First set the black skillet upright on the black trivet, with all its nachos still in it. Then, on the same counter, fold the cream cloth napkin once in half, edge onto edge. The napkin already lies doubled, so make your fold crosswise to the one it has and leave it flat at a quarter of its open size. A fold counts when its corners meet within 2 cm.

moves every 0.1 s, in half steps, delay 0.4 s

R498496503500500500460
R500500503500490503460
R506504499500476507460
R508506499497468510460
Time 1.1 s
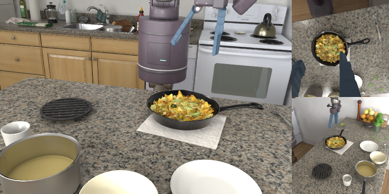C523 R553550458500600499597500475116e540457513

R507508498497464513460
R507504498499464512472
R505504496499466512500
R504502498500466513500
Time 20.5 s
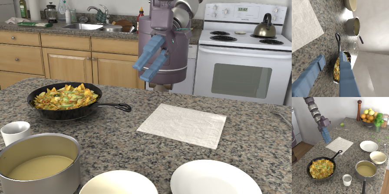C523 R493565459443559442456419462053e553469531

R498498503439564438500
R498496503439564438500
R498496503439564438500e482496494
R498496503439564438500
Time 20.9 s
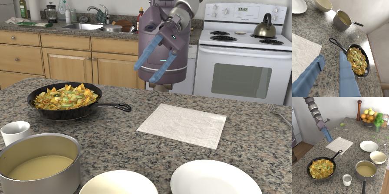C523 R493565459443559443419446524053e551467530

R500498503439564438500e476494492
R499496502441564439500
R498498503441564439500e469494491
R498498503439564438500
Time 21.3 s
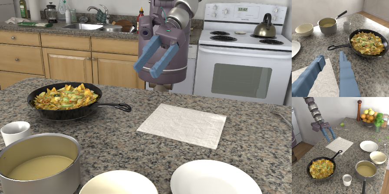C523 R492565459443559442433508574053e548467529

R498496503436564438500e458498495
R498496503438564440500
R499498504439564438500
R499496502439562438500e446508504
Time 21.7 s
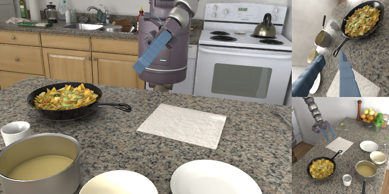C523 R493565459443559443489564576053e541465528

R499496502439562438500
R498496503440562441500
R500494503448554450500e456520514
R502496501462542458500
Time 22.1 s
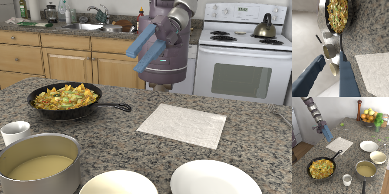C523 R493565459443559443553580529053e531465528

R511506499486526466500
R521514496506514472500
R529520495516510472500
R532518494519508472500
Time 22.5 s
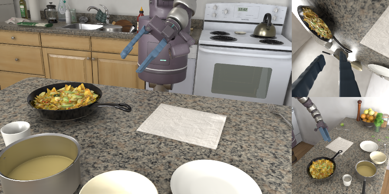C523 R493565459443560443581553475053e521469531

R535518494519506472500
R532516494518506471500
R532518494518506471500
R531516496516508472500
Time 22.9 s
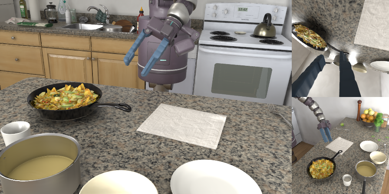C523 R499570458453576455588537470053e521466529

R530520498516508472500
R530522498518508473500
R531526496517508475500
R534532496514506475500
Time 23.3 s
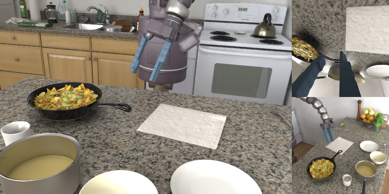C523 R506574456470590470593521468053e523466525

R530544498515508474500
R526552495516508472500
R527556498515508474500
R524550501513506477500
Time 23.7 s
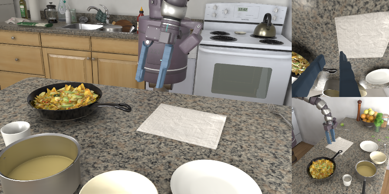C523 R512581455487598484593506465053e526472517

R514526501507502485500
hold
hold
R499496504
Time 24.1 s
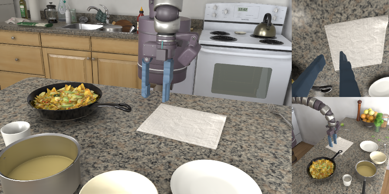C523 R517593453505600496591494460053e525486507

hold
hold
R498496499
hold
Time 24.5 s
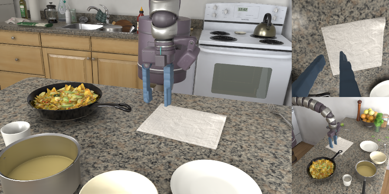C523 R518594453508600497591492460053e524488507

R498498499
R499498502
hold
hold
R499520502500500500509
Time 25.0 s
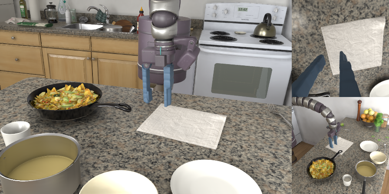C523 R518594453508600496591492459053e524488506

R498540499e506546492
R497544498500502500500
R500534500
R499526502
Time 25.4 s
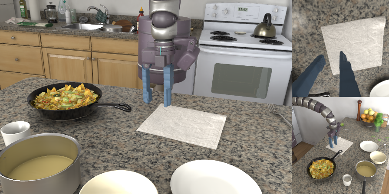C523 R518596452508600496591492459054e524490506

R499520502
R499510502
hold
hold
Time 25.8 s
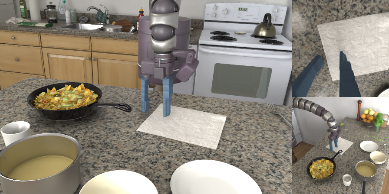C523 R518604452508600497591492459062e525498504

R499498502498500499484
R499498502498500496500
hold
hold
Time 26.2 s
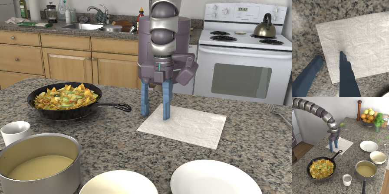C523 R518606452508600497591492459062e525499504

hold
hold
hold
R500498503498500496492
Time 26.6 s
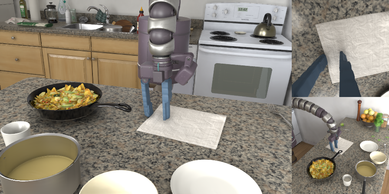C523 R518606452509599496591490459047e523499504

R500498503498500493500
hold
R498498503498500499500
hold
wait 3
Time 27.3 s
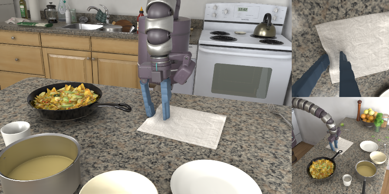C523 R518606452512599495590487459039e521498505

R500498503498500493492
R500498503494500488500
R499500502
R499498502498500496500
hold
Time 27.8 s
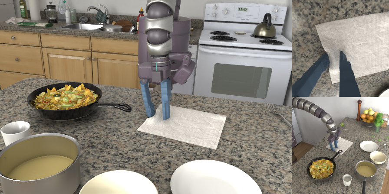C523 R518606452514599494590485459037e520497505

hold
hold
hold
hold
